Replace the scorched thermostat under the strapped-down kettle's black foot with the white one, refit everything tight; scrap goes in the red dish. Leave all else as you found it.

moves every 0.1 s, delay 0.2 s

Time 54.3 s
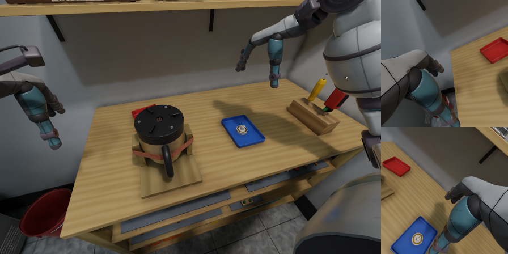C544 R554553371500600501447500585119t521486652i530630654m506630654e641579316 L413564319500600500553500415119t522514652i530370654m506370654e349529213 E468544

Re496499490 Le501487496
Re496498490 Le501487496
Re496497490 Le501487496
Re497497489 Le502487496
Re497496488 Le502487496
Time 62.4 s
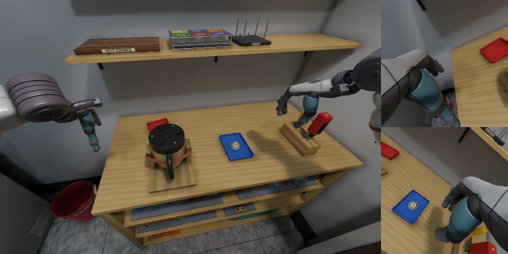C542 R591582359501600502470499595058t522520653i530597655m506598654e656594261 L411596348500600500543500410119t522514652i530370654m506370654e338542244 E490542

R491497509501496500500
R490497510501496500500e500490510
R490497510500496499500e502487510
R491496510500496499500e502486511
R491497511500496499500e502487511
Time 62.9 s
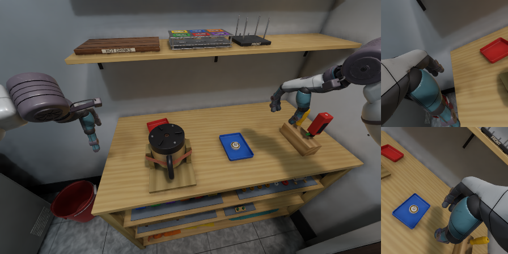C542 R587580364502600502464499593059t521519653i530597655m506597654e656590266 L411596348500600500543500410119t522514652i530370654m506370654e338542244 E490542

R491496511500496499500e502486511
R492495512500496499500e502484511
R492496512500496499500e502484510
R494496512501496499500e503482509
R496496511501496499500e504481507
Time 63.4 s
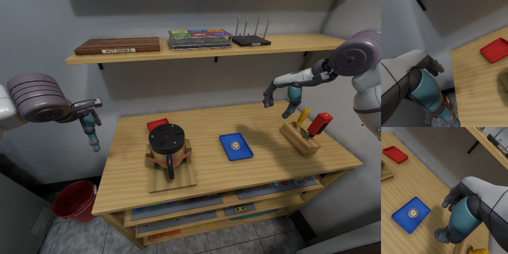C542 R582579369505600502457501590059t521519653i530597655m506597654e657582273 L411596348500600500543500410119t522514652i530370654m506370654e338542244 E490542

R497497511500497499500e504480507
R498496512500498498500e503478508
R500497512500498498500e504479505
R503497512500498498500e505478503
R506497511e505477501
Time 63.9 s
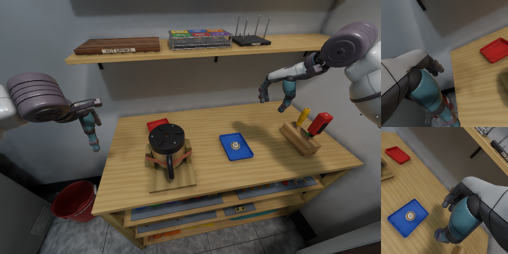C542 R580577375508600502452502588059t521519653i530597655m506597654e659572278 L411596348500600500543500410119t522514652i530370654m506370654e338542244 E490542

R507497511500499499500e505477501
R510497511500499499500e506478498
R512499510500500499500e505479498
R515497510500501499500e505478497
R517498509500501499500e506480494
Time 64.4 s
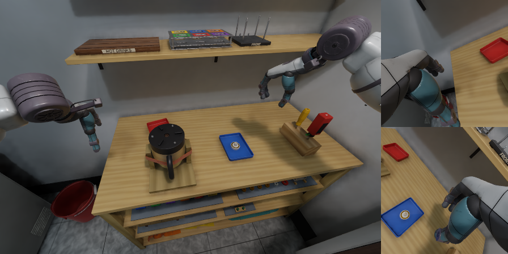C542 R583576381511599501450505586059t521519653i530597655m506597654e661561279 L411596348500600500543499410119t522514652i530370654m506370654e338542244 E490542

R520498509500501499500e506479493
R522499508500502499500e506480492
R524500507500503499500e506482491
R525500507500503500500e507483488
R527499506500503500500e506485488
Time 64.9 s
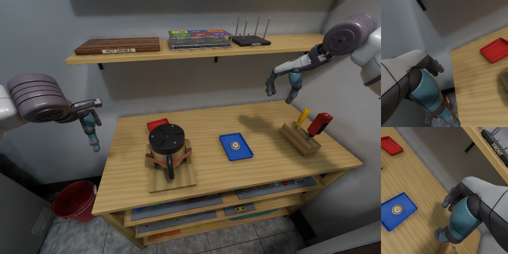C542 R593575386514599500452506587059t521519653i530597655m506597654e664550276 L411596348500600500543500410119t522514652i530370654m506370654e338542244 E490542

R528499505500504500500e506485488
R529501504501504500500e506488486
R530502503501504501500e506491486
R531501502500504501500e506490486
R531504501500505501500e506491486
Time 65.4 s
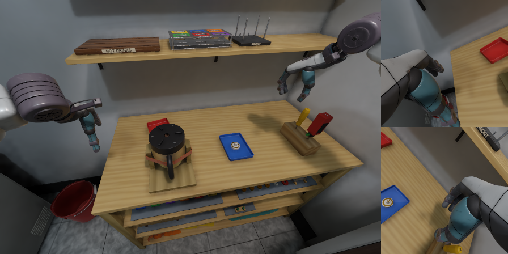C542 R606575389514599499457506590059t521519653i530597655m506597654e667542271 L411596348500600499543499410119t522514652i530370654m506370654e338542244 E490542

R531503500501505501500
R530504499501504502500
R530505498500504502500
R529505498500505502500
R528506498501505502500
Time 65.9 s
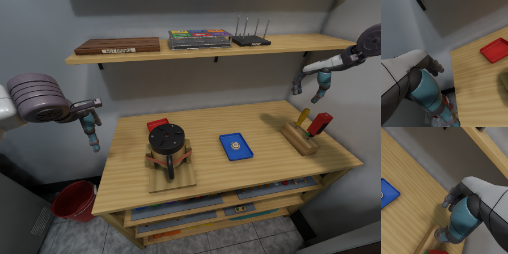C542 R622576390511599499464505593059t521519653i530597655m506597654e670539263 L411596348500600500543500410119t522514652i530370654m506370654e338542244 E490542

R526506497501504502500
R525507496500504502500
R524507496500504502500
R522507497501504502500
R520507497501503502500e503501489
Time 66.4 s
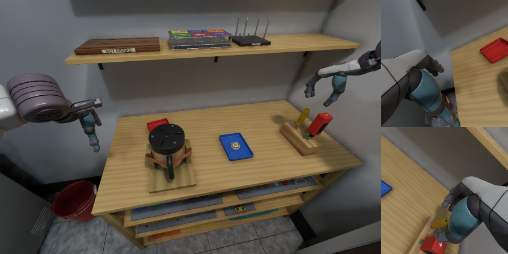C542 R636579388507600499472503596059t521519653i530597655m506597654e671538256 L411596348500600500543500410119t522514652i530370654m506370654e338542244 E490542

R519507496501503502500e503501490
R516507496500503501500e502506492 Le501502500
R515504497500503501500e501506493 Le501500500
R514506497500503501500
R516507497500503502500
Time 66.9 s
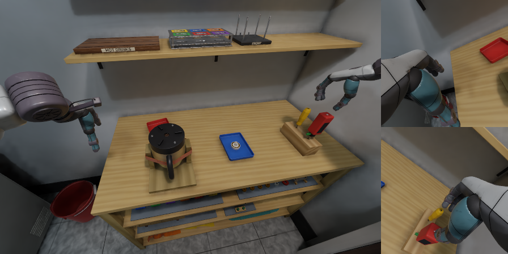C542 R646582386503600499477501597059t521519653i530597655m506597654e673537251 L411595348500600500543500410119t522514652i530370654m506370654e338541244 E490542

R513508497500502502500
R508505498500501501500
R505503498501501500500
R504502499501501500500
hold
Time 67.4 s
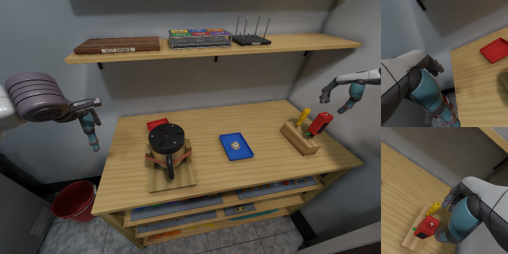C542 R652585385500600499481501598059t521519653i530597655m506597654e673539248 L411595348500600500543500410119t522514652i530370654m506370654e338542244 E490542

hold
hold
R495510495
R491520490
R489531488499500501500
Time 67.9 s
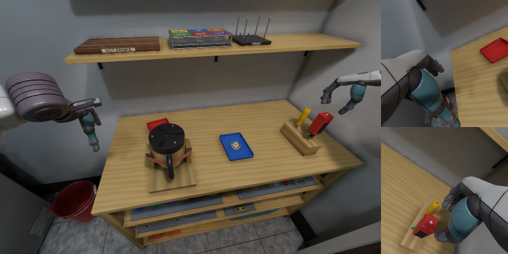C542 R653586385500600500482500598059t521519653i530597655m506597654e673539247 L411596348500600500543500410119t522514652i530370654m506370654e338542244 E490542

R491537490
R494541494
R498540498500499500500
R500533500
R500526500
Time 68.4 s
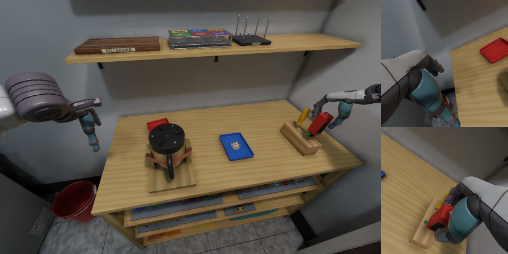C542 R649603380500600499482500598059t521519653i530597655m506597654e674540244 L411596348500600500543500410119t522514652i530370654m506370654e338542244 E490542

R500513500
R500505500
hold
hold
R500500500t500502500i500498500m500499500
Rt500505500i500495500m500495500
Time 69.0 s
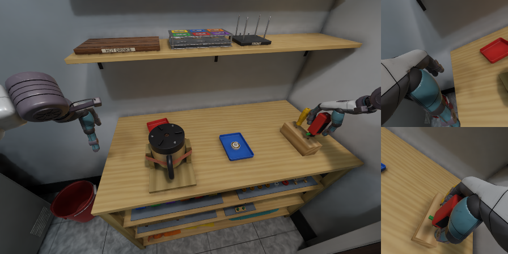C542 R649613380500600499481500598058t521519653i530597655m506597654e674540245 L411596348500600500543500410119t522514652i530370654m506370654e338542244 E490542

Ri500495500
Rt500505500i500495500m500495500
Rt500504500i500494500m500495500
Rt500504500i500494500m500495500
Rt500504500i500500499m500501500
Rt500504500i500502500
